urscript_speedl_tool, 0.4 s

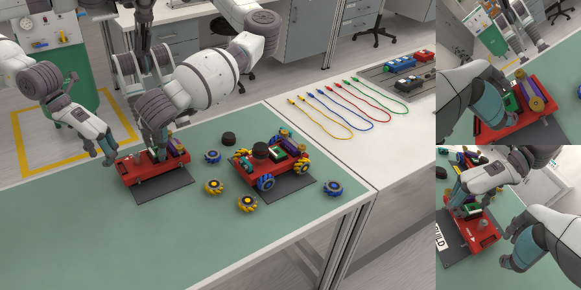R -342 647 731, 0 100 0, 87 0 -48, 38, tips 22 29 153, 34 87 155, 9 87 154. L -197 697 812, 0 100 -1, 51 -1 -86, 49, tips 21 -24 153, 34 -93 155, 9 -93 154. Base. Camera 780, -1 64 77, 100 1 0

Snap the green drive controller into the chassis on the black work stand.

speedl(in_tool([0.000, 0.000, 0.000, 0.00, 0.00, 0.00]), a=5) # right
rq_move(174) # right
set_thumb([0.000, 0.000, 0.000]) # right
set_index([0.000, 0.000, 0.000]) # right
set_middle([0.000, 0.000, 0.000]) # right
speedl(in_tool([-0.009, -0.009, 0.008, 0.05, -0.09, 0.00]), a=5) # left
rq_move(181) # left
set_thumb([0.000, 0.000, 0.000]) # left
set_index([0.000, 0.000, 0.000]) # left
set_middle([0.000, 0.000, 0.000]) # left
set_base([0.000, 0.000, 0.000])
